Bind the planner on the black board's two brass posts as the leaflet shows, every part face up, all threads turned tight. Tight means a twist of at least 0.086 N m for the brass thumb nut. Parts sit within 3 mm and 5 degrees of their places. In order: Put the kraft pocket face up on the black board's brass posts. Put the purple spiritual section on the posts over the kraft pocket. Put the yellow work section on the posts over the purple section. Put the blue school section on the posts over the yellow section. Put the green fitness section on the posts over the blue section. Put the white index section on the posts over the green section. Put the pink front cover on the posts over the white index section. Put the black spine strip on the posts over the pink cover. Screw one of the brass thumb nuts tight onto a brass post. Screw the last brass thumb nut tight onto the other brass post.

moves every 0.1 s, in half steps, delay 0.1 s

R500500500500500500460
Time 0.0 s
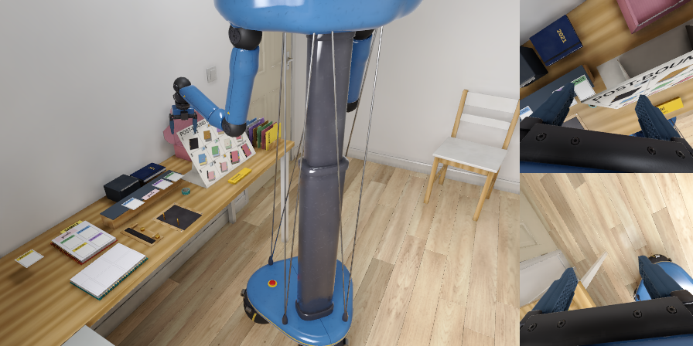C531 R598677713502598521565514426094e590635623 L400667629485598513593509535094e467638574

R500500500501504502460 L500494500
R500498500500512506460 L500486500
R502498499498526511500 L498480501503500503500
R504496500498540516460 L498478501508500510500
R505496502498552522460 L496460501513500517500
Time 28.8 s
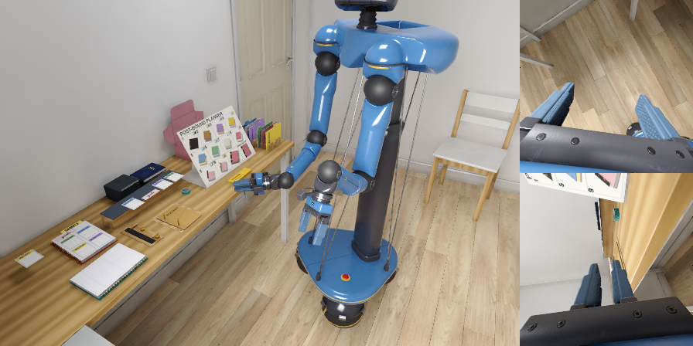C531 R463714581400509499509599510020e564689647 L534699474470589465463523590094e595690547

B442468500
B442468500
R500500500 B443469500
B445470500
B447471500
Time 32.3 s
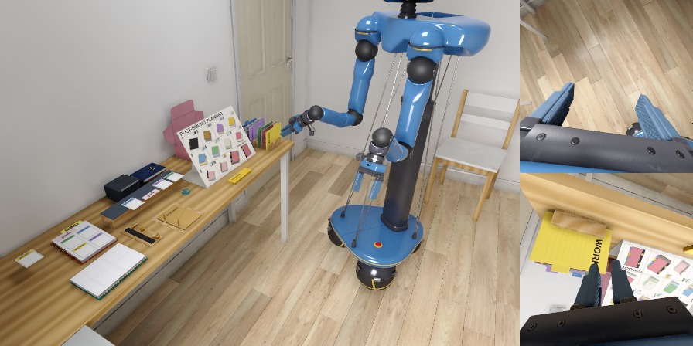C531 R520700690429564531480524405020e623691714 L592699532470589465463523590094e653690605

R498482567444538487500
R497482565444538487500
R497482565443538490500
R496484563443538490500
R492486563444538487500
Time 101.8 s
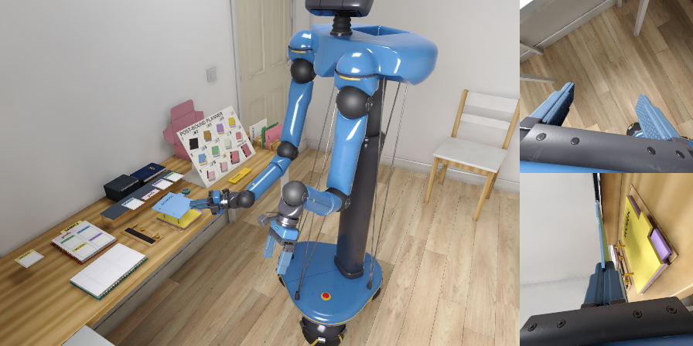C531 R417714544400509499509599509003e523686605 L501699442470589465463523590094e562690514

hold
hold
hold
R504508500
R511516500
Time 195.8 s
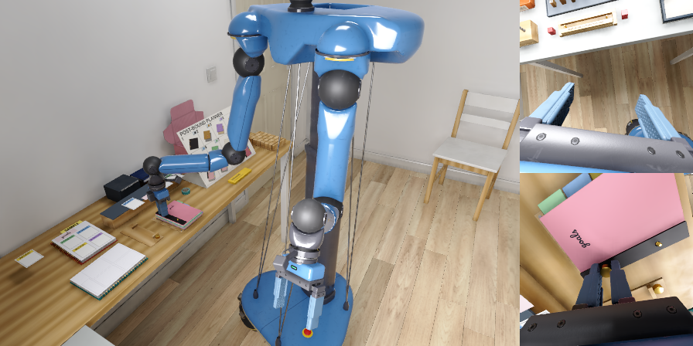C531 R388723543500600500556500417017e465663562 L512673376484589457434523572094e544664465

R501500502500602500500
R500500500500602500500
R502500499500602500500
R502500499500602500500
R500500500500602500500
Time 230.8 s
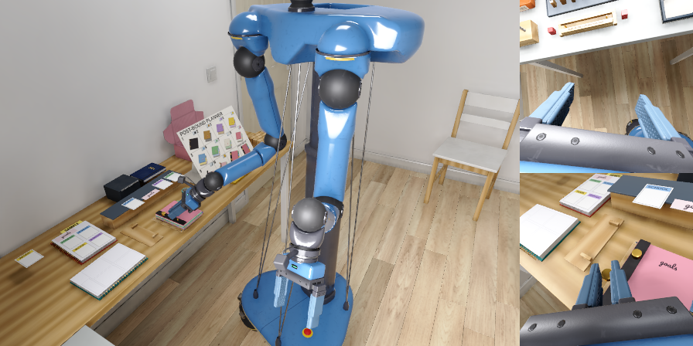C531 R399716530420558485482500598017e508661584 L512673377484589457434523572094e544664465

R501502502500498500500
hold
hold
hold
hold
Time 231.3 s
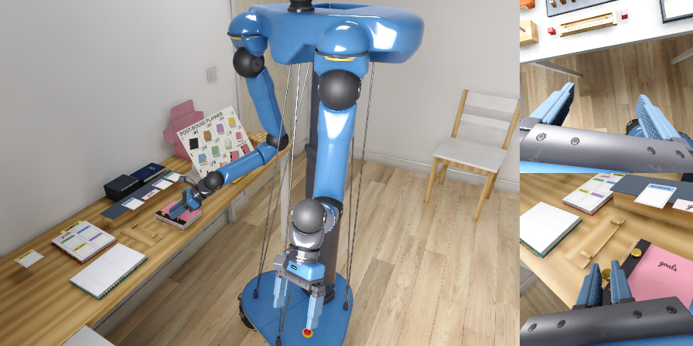C531 R399716531420557483480501598017e510660584 L512673376484589457434523572094e544664465

R507502502
R514504503
R519508505
R519512505
R512512504
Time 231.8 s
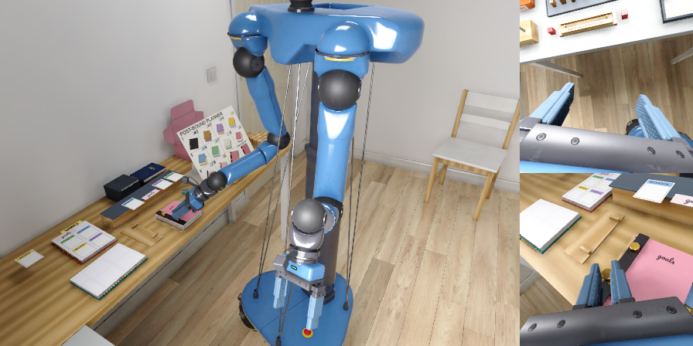C531 R402718532420557483480500598017e512660585 L512673376484589457434523572094e544664465

R504512500
R500510500
R500506500
R500502500
hold
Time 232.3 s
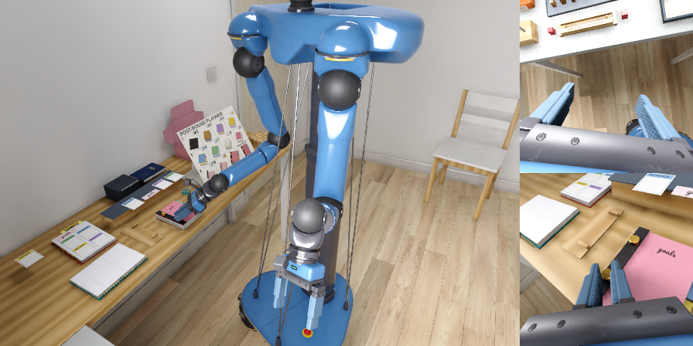C531 R403720532420557483480500598017e512660586 L512673376484589457434523572094e544664465

hold
R500500500500500500510
hold
hold
hold
hold
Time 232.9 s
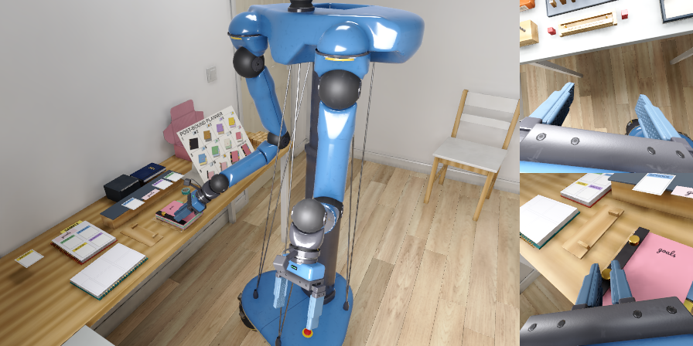C531 R403720532420557483480500598023e512660586 L512673376484589457434523572094e544664465

hold
R498500501503500490500
R496502501505500474500
R496504501508500460500
R499506498511500451500
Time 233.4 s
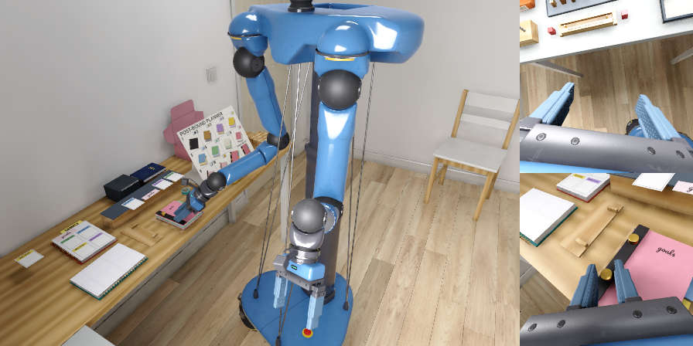C531 R403720532425565485480500598027e511660584 L512673376484589457434523572094e544664465

R499506498512500446500
R499506498511500444500
R502506499511500444500
R505506502511500444500
R508504503512500448500
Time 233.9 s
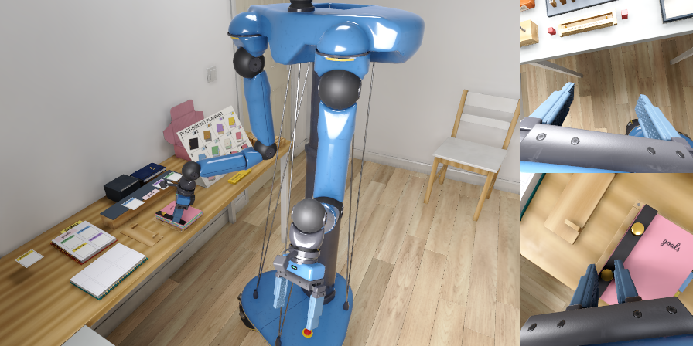C531 R403722532466594492480500598027e495665572 L512673376484589457434523572094e544664465

R507502502511500455500
R505500502507500467473
R503500503504500483500
R503500501
hold
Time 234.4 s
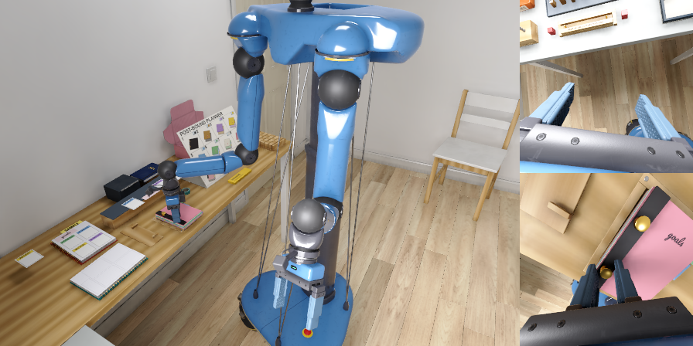C531 R404723532500600500479500598020e478665564 L512673376484589457434523572094e544664465

hold
hold
R500500500501524502500
R500500500501566502500
R500500500500592500500
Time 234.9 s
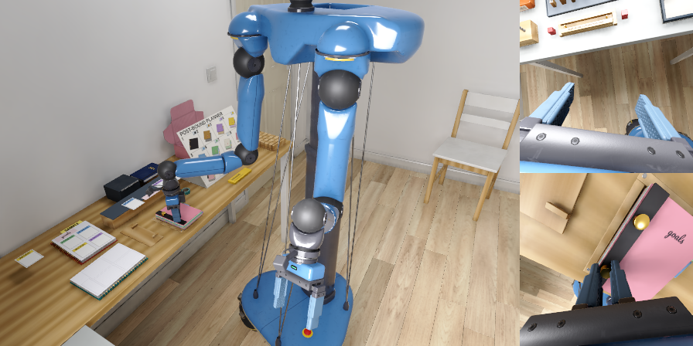C531 R405723532500600500487500599017e478665564 L512673376484589457434523572094e544664465

R500500500500600500500
R500500500500602500500
R500500500500604500500
R500500500500602500500
R499500498500602500500
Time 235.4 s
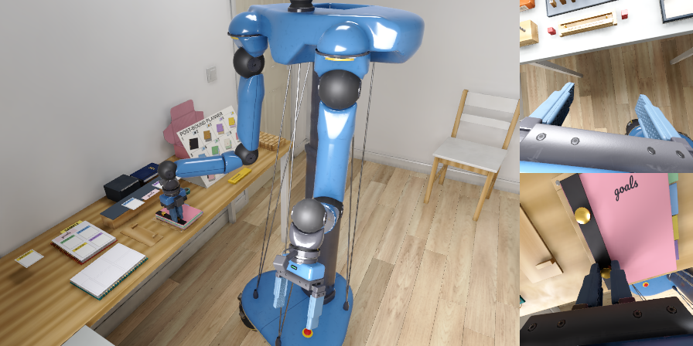C531 R405723532500600500572500569017e478665564 L512673376484589457434523572094e544664465

R499500498500602500500
R500500500500602500500
R500500500500604500500
R500500500500604500500
R498500501500602500500
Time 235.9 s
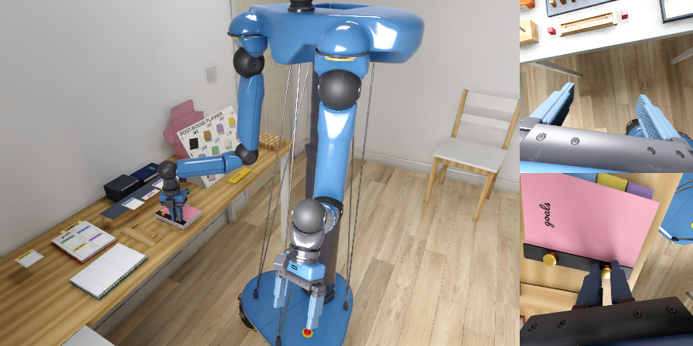C531 R405723532500600500598500478017e478665564 L512673376484589457434523572094e544664465

R498500501500602500500
R497500499500602500500
R497500499500602500500
R498500501500602500500
R498500501500602500500
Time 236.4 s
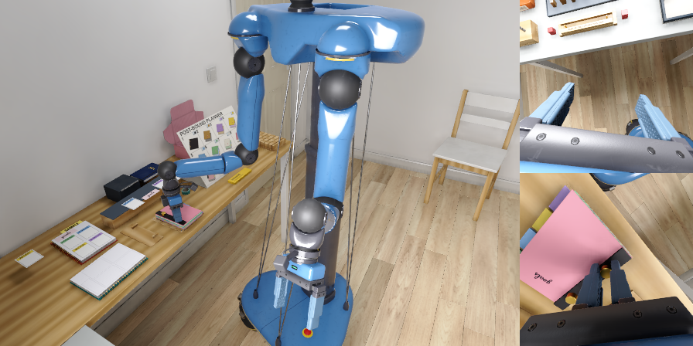C531 R405723532500600500536500407017e478665564 L512673376484589457434523572094e544664465

R498500501500602500500
R498500501501602502500
R498500501501604502500
R498500501500604500500
R498500501500602500500
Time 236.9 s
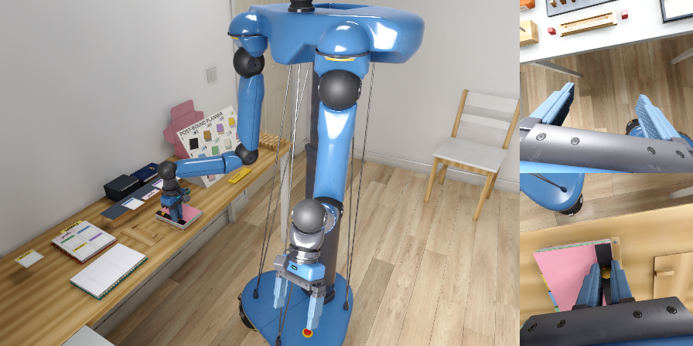C531 R405723532500600500442500418017e478665564 L512673376484589457434523572094e544664465

R501500502500602500500
R501500502500602500500
R501500502500602500500
R501500502500602500500
R501500502500602500500
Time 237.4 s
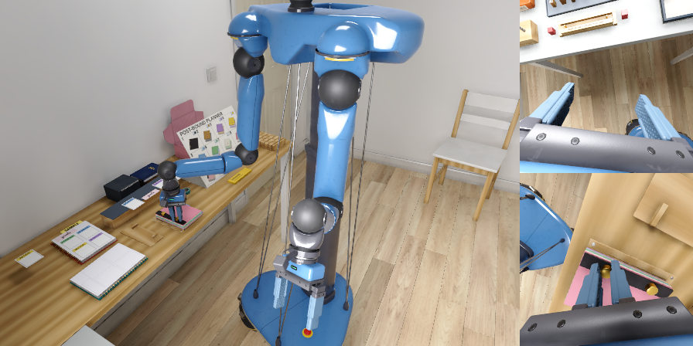C531 R405723532500600500400500503017e478665564 L512673376484589457434523572094e544664465

R501500502500602500500
R501500502502602499500
R501500502502580499510
R501500502500538500508
hold
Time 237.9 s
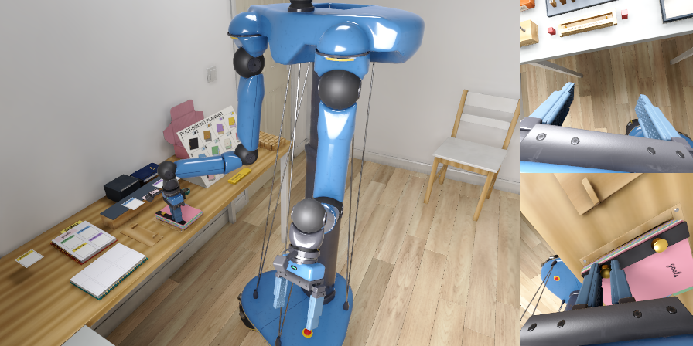C531 R404723532500600500441500581017e478665564 L512673376484589457434523572094e544664465

R500498500
R500498500500476500500
R500500500500434500500
R500500500500406500500
R499500498500398500500
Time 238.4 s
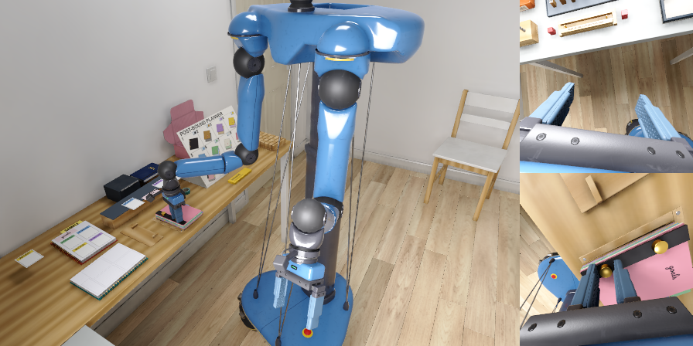C531 R405723532500600500426500568025e478665564 L512673376484589457434523572094e544664465

R500498500500398500500
R500498500500398500500
R500500500500398500500
R500500500500398500500
R500500500500398500500
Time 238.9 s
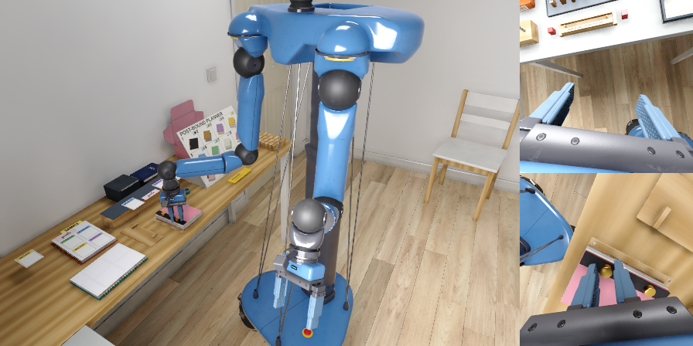C531 R404723532500600500403500477025e478665564 L512673376484589457434523572094e544664465

R500500500500398500500
R500500500500396500500
R500498500500396500500
R500498500500398500500
R501500502500398500500
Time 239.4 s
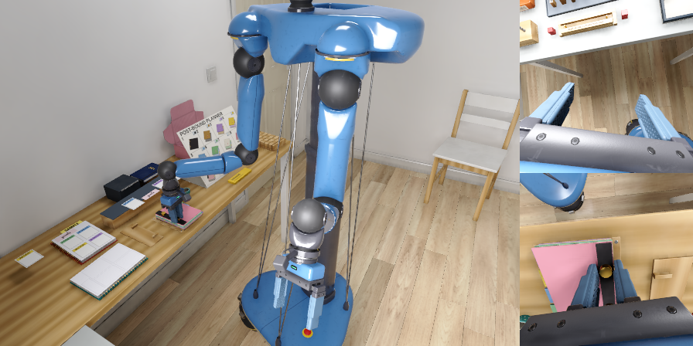C531 R404723532500600500466500406025e478665564 L512673376484589457434523572094e544664465

R501500502500398500500
R500500500500398500500
R500500500500398500500
R500500500500398500500
R500500500500398500500
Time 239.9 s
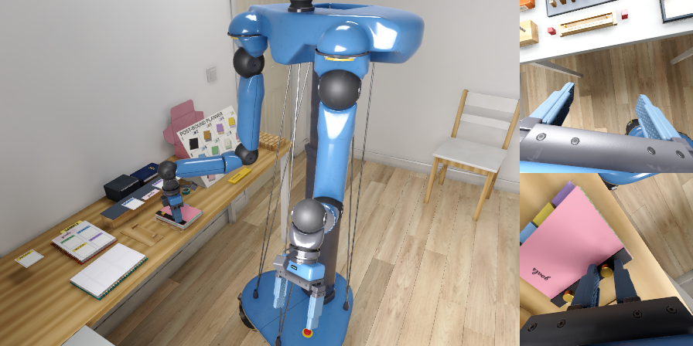C531 R404723532500600500559500419025e478665564 L512673376484589457434523572094e544664465

R500498500500398500500
R500498500500398500500
R500500500500398500500
R500500500500398500500
R500500500501398502500
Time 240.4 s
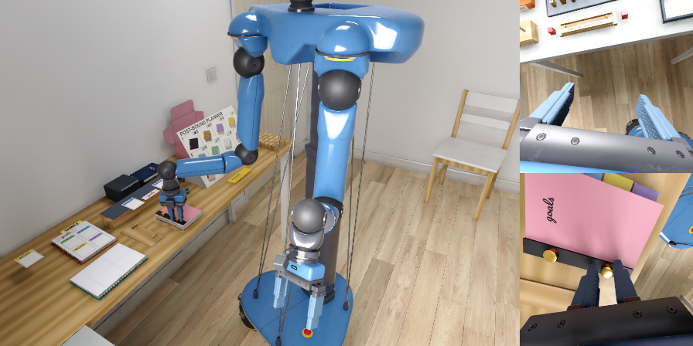C531 R404723532500600500600500504025e478665564 L512673376484589457434523572094e544664465

R500500500501396502500
R502500499500396500500
R500498500500422500500
R500498500500464500500
hold
